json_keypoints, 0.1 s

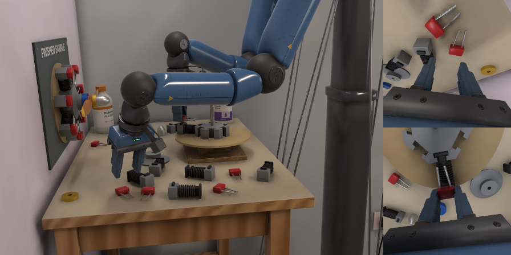R 431 -14 113, 0 0 -100, 43 90 0, 30. L 589 291 62, 20 -36 -91, 88 48 0, 44. Base. Camera 526 1234 396, -10 -96 -25, -99 11 -4
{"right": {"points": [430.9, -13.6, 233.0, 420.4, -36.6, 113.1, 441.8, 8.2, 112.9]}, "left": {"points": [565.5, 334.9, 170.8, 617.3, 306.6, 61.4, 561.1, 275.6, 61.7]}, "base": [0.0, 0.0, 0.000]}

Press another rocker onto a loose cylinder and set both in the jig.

{"right": {"points": [430.9, -13.7, 233.0, 426.7, -23.2, 113.0, 435.4, -5.2, 113.0]}, "left": {"points": [574.1, 349.2, 153.0, 626.4, 322.4, 43.5, 570.4, 291.1, 43.3]}}
